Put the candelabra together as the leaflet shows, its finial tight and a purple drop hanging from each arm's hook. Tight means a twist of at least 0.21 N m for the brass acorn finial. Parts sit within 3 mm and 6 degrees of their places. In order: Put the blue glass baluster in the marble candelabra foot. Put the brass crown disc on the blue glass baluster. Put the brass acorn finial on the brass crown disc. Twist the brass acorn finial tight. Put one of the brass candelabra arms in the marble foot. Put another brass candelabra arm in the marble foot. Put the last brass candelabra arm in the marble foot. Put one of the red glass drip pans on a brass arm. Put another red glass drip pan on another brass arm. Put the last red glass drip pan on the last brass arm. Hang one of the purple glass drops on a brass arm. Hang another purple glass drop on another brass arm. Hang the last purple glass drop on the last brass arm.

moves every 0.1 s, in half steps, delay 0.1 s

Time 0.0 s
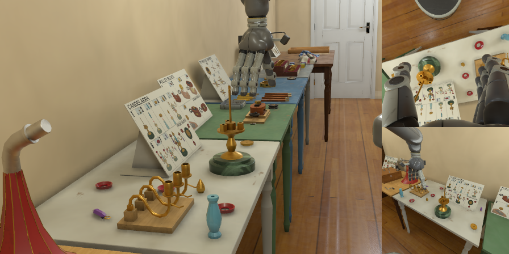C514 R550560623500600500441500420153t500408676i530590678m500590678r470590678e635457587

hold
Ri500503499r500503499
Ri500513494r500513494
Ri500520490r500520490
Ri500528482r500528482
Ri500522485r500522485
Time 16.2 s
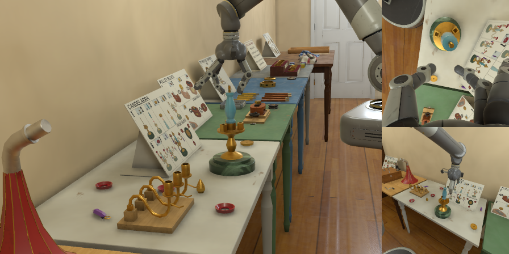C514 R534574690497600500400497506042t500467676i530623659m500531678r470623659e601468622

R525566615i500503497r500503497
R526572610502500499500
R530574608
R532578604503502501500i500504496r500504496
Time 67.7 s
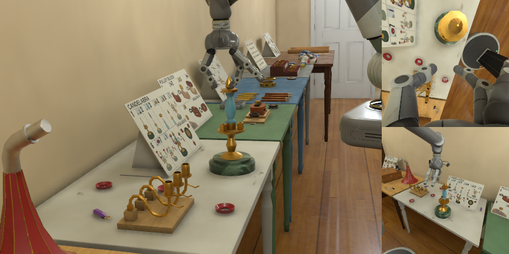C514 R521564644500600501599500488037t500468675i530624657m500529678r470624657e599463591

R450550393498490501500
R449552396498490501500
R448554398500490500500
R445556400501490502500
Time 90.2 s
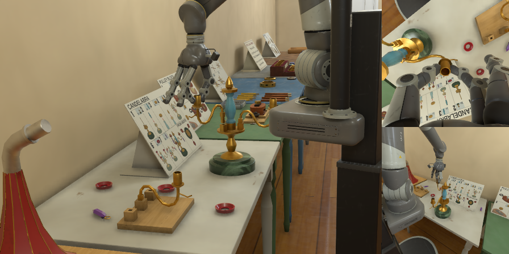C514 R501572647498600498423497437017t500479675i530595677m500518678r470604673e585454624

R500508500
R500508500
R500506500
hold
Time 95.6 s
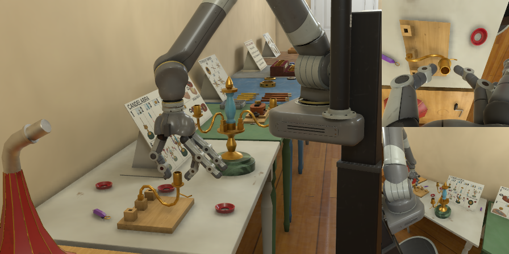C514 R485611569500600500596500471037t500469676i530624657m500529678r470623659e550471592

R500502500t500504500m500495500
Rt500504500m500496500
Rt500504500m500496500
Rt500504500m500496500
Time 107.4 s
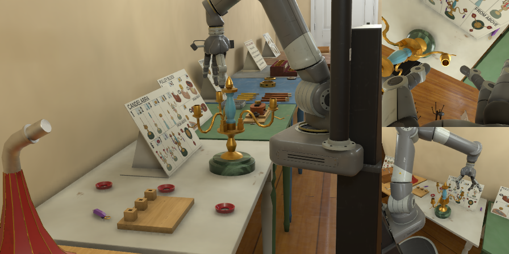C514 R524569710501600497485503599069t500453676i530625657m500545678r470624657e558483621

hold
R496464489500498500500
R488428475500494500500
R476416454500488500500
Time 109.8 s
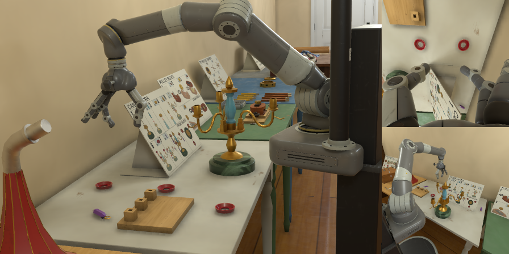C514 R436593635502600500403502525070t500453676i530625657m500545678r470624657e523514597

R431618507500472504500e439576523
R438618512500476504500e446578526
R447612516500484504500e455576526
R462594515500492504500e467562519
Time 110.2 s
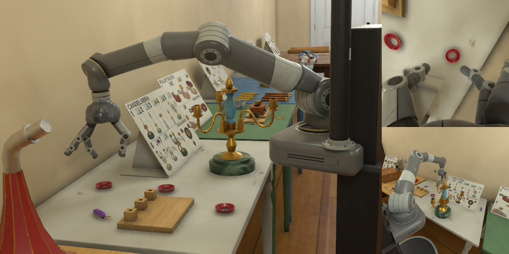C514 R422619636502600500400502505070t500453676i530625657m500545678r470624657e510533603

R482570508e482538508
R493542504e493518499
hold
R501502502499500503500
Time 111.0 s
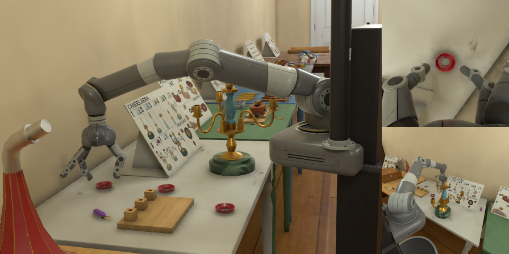C514 R418632638500600500400500503070t500453676i530625657m500545678r470624657e508538604

R500534500
R500526500t500501500m500499500
R500514500t500505500m500495500
hold
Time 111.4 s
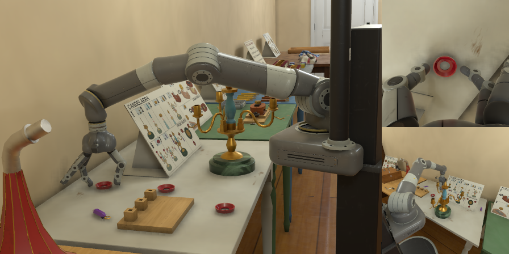C514 R418638638500600500400500503069t500453676i530625657m500545678r470624657e507541605

R500502500t500505500m500495500
Rt500505500m500495500
Rt500505500m500495500
Rt500505500m500495500
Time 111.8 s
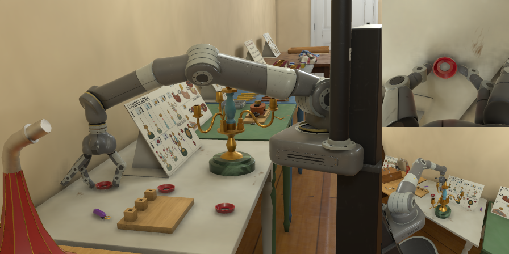C514 R418639638500600500400500503058t500458676i530625657m500539678r470624657e507541604

Rt500505500m500495500
Rt500502499m500497499r500500501
Rt500505499i500497503m500491498r500497503
Rt500509498i500493506m500485497r500493506
R500494500t500510498i500493506m500485497r500493506
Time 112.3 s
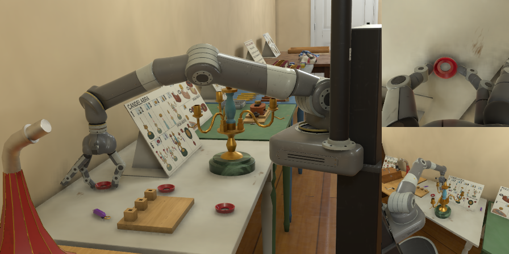C514 R418639638500600500400500503053t500460676i530624658m500537678r470623658e507541604

R500486500t500511498i500492506m500485497r500492506
R501474502i500492506r500492506
R501462502i500492506r500492506
R500468500i500492505r500492505
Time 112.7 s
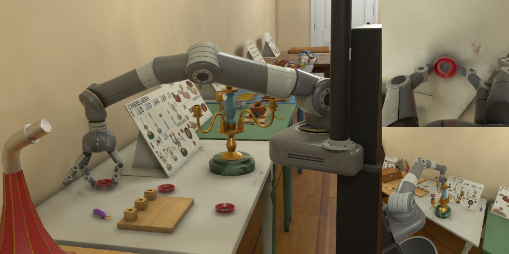C514 R418635638500600500400500503052t500461676i530614666m500536678r470614666e508538605

R500486500i500492505r500492505
R500498500i500492505r500492505
Ri500492505r500492505
Rr500492505
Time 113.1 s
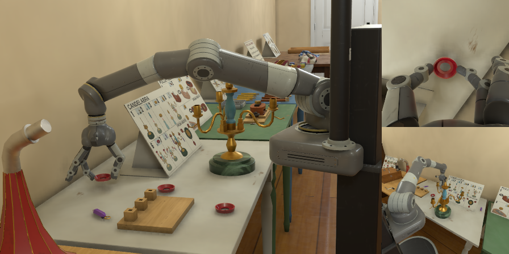C514 R418632638500600500400500503052t500461676i530605672m500536678r470605672e508538605

R506484499
R517458497
R535426496500496500500e529444479
R553402500500492500500r500500499e546422476
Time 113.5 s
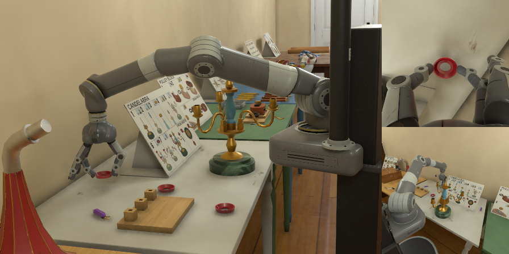C514 R420628637500600500400500503052t500461676i530600675m500536678r470598675e510534604

R565390505501488497500e557410484
R570386513501486497500e560412496
R568386523500486496500r500497501e560422505
R567388533502486495500
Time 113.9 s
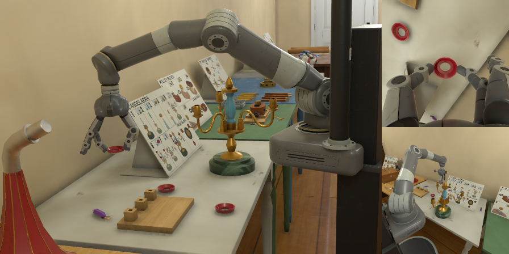C514 R435601639499600500400499493052t500461676i530600675m500536678r470598675e525510600

R562390545502484495500
R560394558502484495500
R553400573502486495500
R546408584502486495500e519476542
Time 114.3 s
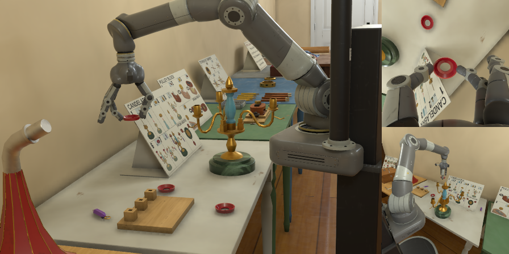C514 R448578650501600501402501481052t500461676i530600675m500536678r470595676e537497607

R536420597502486495500e503490546
R528436606502488495500e490500556
R517460599e481508552
R506490572501498497500
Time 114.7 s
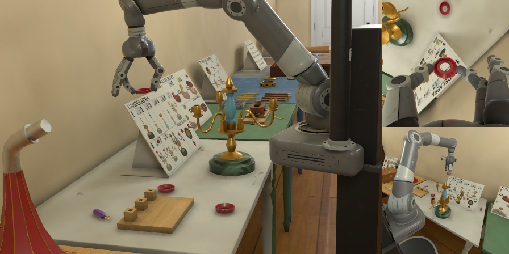C514 R456561671503600502404503472052t500461676i530600675m500536678r470595676e537496618

R500502541
hold
hold
R500500500
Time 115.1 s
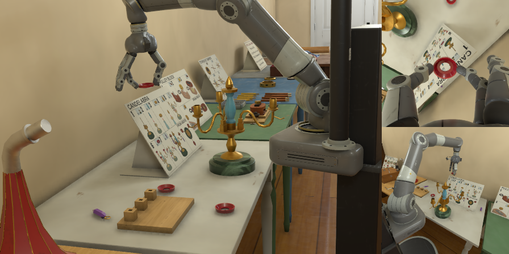C514 R456561679504600502404505471052t500461676i530600675m500536678r470595676e535498621

B496500500
B486500500
B472500501
B460500501
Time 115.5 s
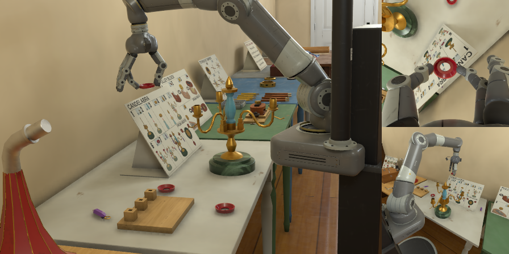C514 R459562677504600502404505471052t500461676i530600675m500536678r470595676e540498617

B450500501
B444500501
B440500501
B441500501
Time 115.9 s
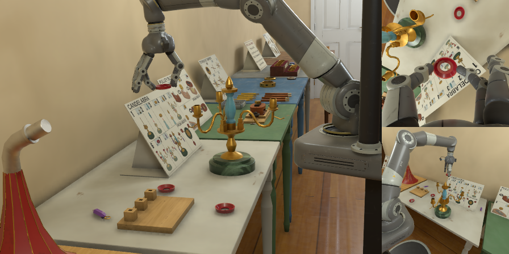C514 R478561662504600502404505471052t500461676i530600675m500536678r470595676e559498603

B445500501
B453500501
B463500501
B476500501
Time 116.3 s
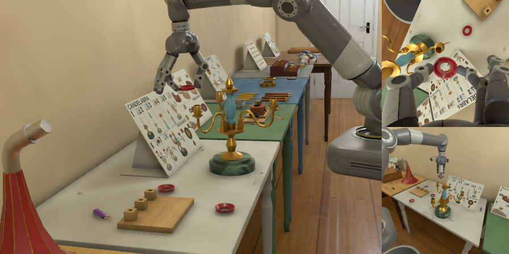C514 R495561650504600503404504471052t500461676i530600675m500536678r470595676e573498592

B490500500
hold
hold
hold
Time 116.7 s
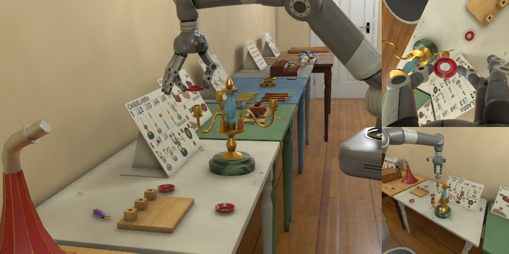C514 R499561646504600503404505471052t500461676i530600675m500536678r470595676e578498589

hold
hold
hold
hold
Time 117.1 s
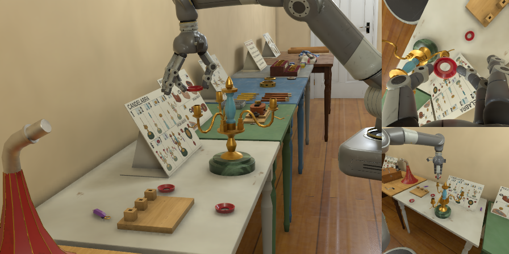C514 R499561646504600503404505471052t500461676i530600675m500536678r470595676e578498589

R503524501
R505546502
R505548502
R504534500
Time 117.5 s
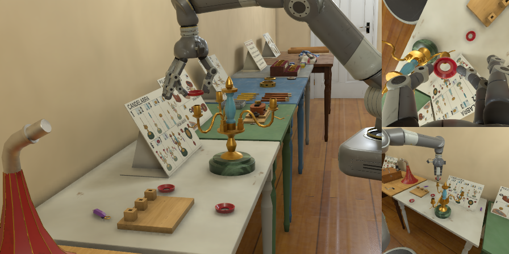C514 R500566646504600502404505471052t500461676i530600675m500536678r470595676e578498588

R503518501
R500504500
hold
hold
hold
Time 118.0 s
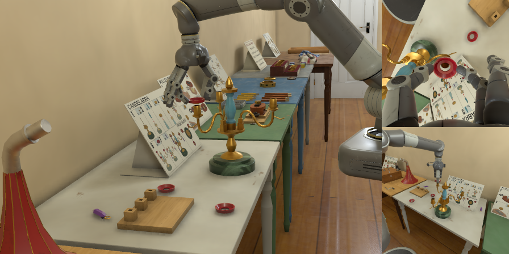C514 R501571646504600503404505471052t500461676i530600675m500536678r470595676e578498587

R501510502500502500500
R501520502502502499500
R500526500
R502528499
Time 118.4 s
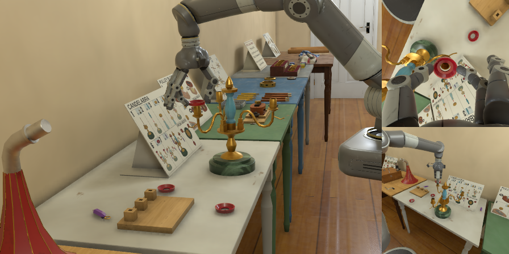C514 R501575646505600503404505472052t500461676i530600675m500536678r470595676e578498587

R503530501
R501530502
R501522502e493506492
R500514500
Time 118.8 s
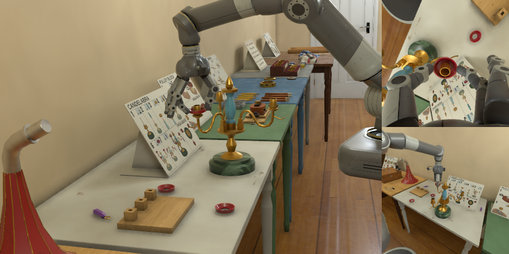C514 R501581647505600503404505472052t500461676i530600675m500536678r470595676e576499586

R502506499
hold
hold
hold
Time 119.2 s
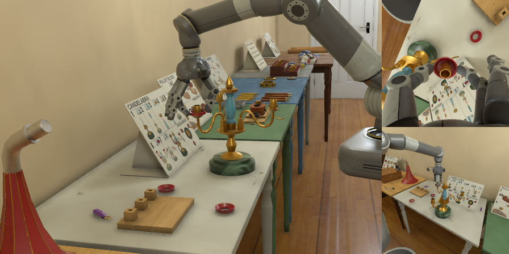C514 R501582647504600503404505472052t500461676i530600675m500536678r470595676e576500586

R500498500t500505499m500492499
Rt500501500m500499500
Rt500498500m500501500
Rt500497500m500502500
Rt500496500m500503500
Rt500493500i500507496m500507500r500509496
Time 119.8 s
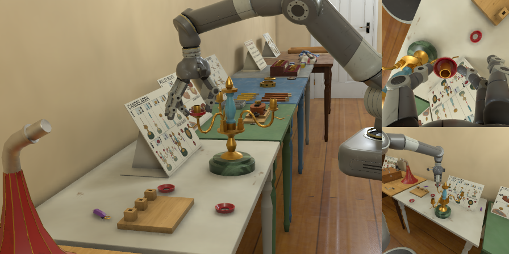C514 R501582647504600503404505472056t500459676i530600675m500538678r470595676e576500586

Rt500495500i500514491r500517491
R500494500i500514491r500517491
R500478500i500513491r500516489
R501464493i500513490r500514490
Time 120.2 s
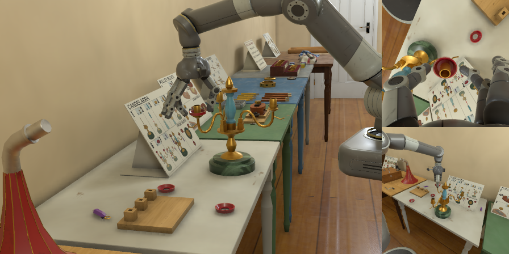C514 R501581646505600503404505472067t500454676i530612667m500544678r470611668e577499586

R507470468500498500500i500510492r500511491
R513488438500492500500t500498500i500507494m500501500r500508494
R520508409500478500500
R526526391498466501500r500502498e560464455
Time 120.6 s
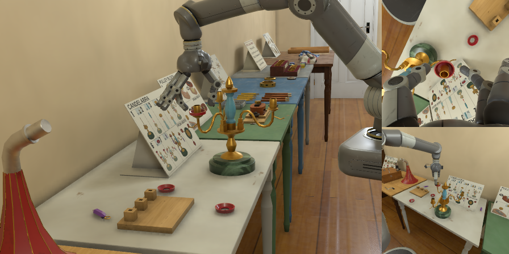C514 R503576637504600503406505467068t500453676i530624658m500545678r470623658e585493580

R530540385498458501500e558468461
R528550386498454501500e552474471
R526560391498454501500e543482478
R526570399497456499500e530490481
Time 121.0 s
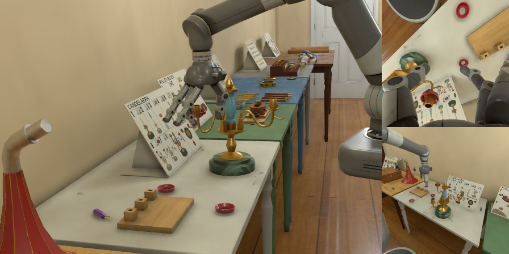C514 R509586612501600503422503438070t500452676i530624657m500545678r470624657e596488573

R523578402496456500500e515496482
R522584408496456500500e505500481
R521590415498456501500e493508479
R519598423498460501500e483516478
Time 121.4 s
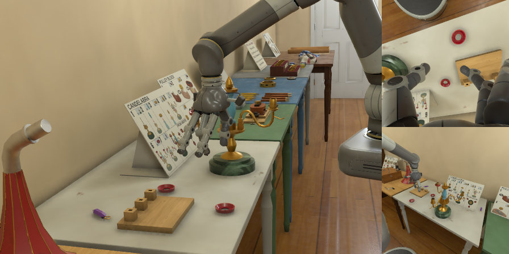C514 R513601593501600502444502417070t500452676i530624657m500545678r470624657e598487570

R514602435496472500500e470524475
R512600452496486500500e463530475
R508584473
R501558490
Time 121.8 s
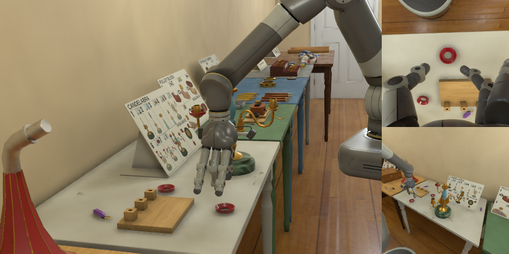C514 R517624578501600500463501407070t500452676i530624657m500545678r470624657e592493564

R500530500
hold
hold
hold
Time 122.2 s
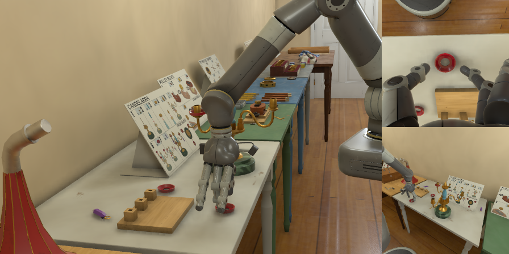C514 R517632576501600500463500407070t500452676i530624657m500545678r470624657e588496563

R500518500
R502534499501500502500
R502532499
R500520500t500504500m500496500
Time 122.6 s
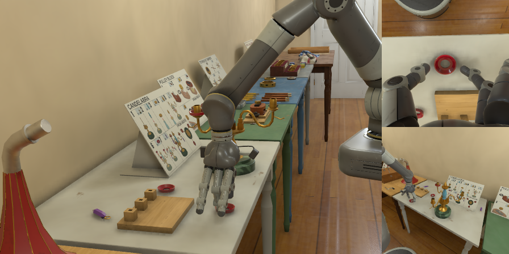C514 R517637576500600500463500407070t500452676i530624657m500545678r470624657e585498562

R500510500t500505500m500495500
R500504500t500505500m500495500
Rt500505500m500495500
R500500500t500505500m500495500
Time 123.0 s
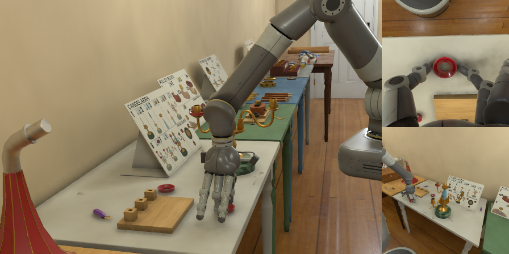C514 R517639576500600500463500407062t500456676i530624657m500541678r470624657e584499562

Rt500505500m500495500
Rt500505500m500495500
Rt500501500m500495500
Rt500502499m500496499r500499501
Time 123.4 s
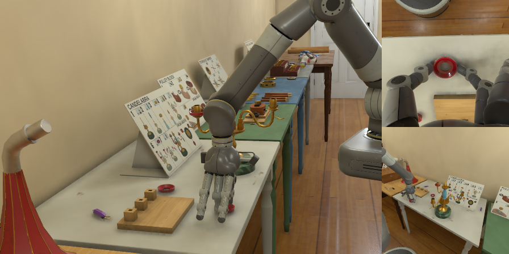C514 R517639576500600500463500407053t500460676i530624657m500536678r470624657e584499562

Rt500506499i500497502m500490498r500495505
R501498502t500511498i500493506m500485496r500493506
R501492502i500490508r500493506
R500482500t500511498i500492506m500485497r500492506
R500470500i500494504r500492506
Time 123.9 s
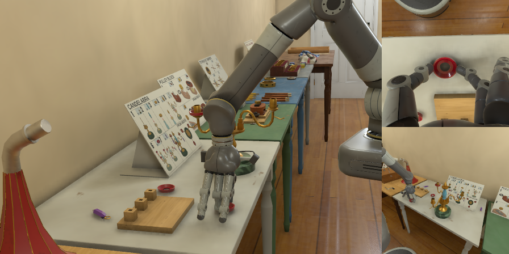C514 R517637576500600500463500407051t500461676i530612668m500535678r470617664e585498562

R500462500i500497502r500492506
R500474500m500485496r500492505
Rr500492505
hold
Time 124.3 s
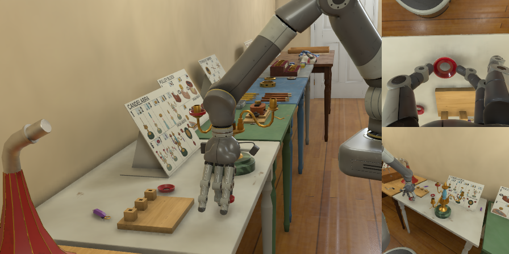C514 R517632576499600500463500407051t500461676i530605672m500535678r470607670e588495563

Ri500502498r500493504
R502494503e502500495
R506472510
R513448523r500497501
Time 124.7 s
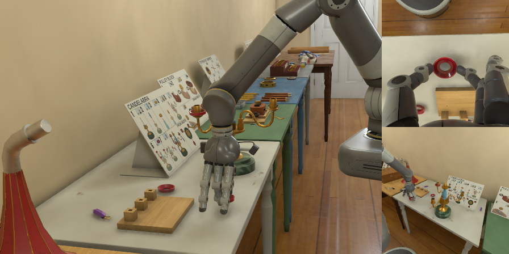C514 R517630577500600500463500407051t500461676i530602674m500535678r470601674e590494563

R527422549500504500500
R540408567500506500500r500497501
R546404578500508500500r500496502
R549406583502510499500
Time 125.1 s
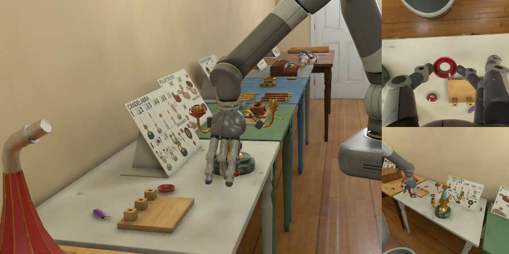C514 R525610590498600500460499408051t500461676i530601674m500535678r470597675e605484574

R549410587502510499500
R553412590502510499500
R554416593502510499500
R557420594503510498500
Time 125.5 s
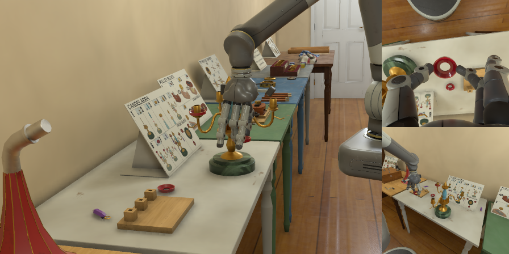C514 R537591610497600501453499412051t500461676i530601674m500535678r470595677e624477588

R557424594503510496500
R559426598501510497500
R561432601502508499500e569500546
R564438602503508498500e563504543
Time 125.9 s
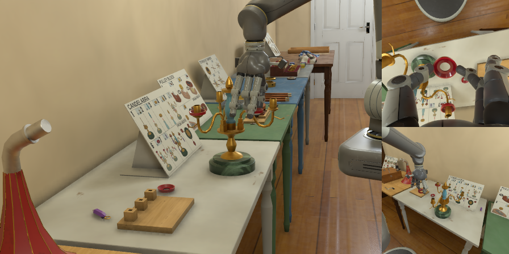C514 R548576629497600501448499415051t500461676i530601674m500535678r470595677e637475597

R565446604503510498500
R565456604503510498500
R557476590e517502497
R545498569501504497500e498498488
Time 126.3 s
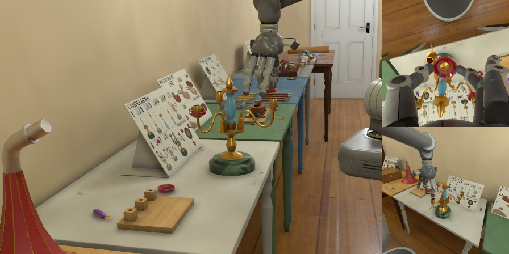C514 R564565653497600502443500418051t500461676i530601674m500535678r470595677e651477604

R523518537e487496489
R506532515
R500526504
R498512501
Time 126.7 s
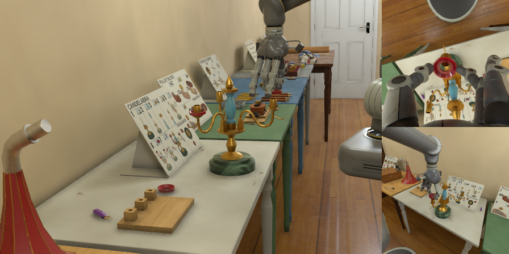C514 R567570658498600503442501419051t500461676i530601674m500535678r470595677e647476602

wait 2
R500500500
hold
R500502500
R499510498501500502500
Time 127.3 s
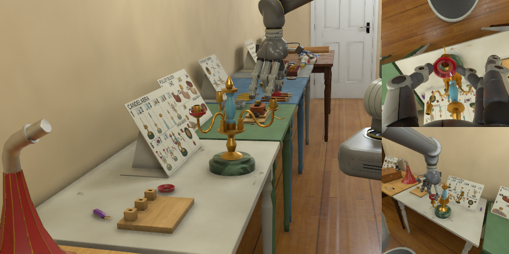C514 R567571658498600503442501419051t500461676i530601674m500535678r470595677e647476602

R501518497
R501524497
R499528498500502500500
R497530499
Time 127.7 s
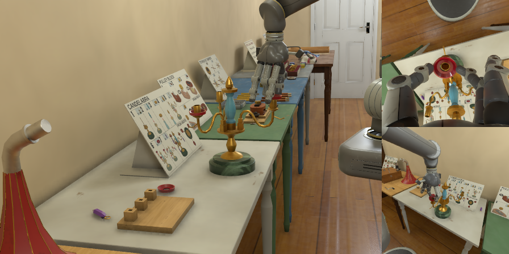C514 R567576658497600503442501419051t500461676i530601674m500535678r470595677e645476601

R498530501
R500524500
R500514500
R501506502
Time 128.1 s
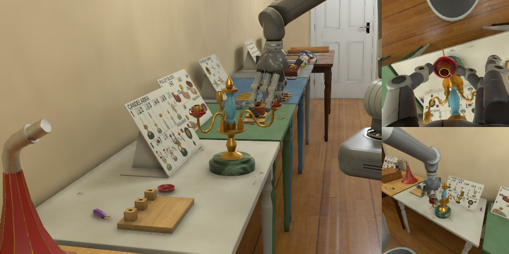C514 R567581658497600503441501419051t500461676i530601674m500535678r470595677e642476600

hold
hold
hold
R499498498t500506499i500503498m500493499
Rt500501500i500501500m500499500
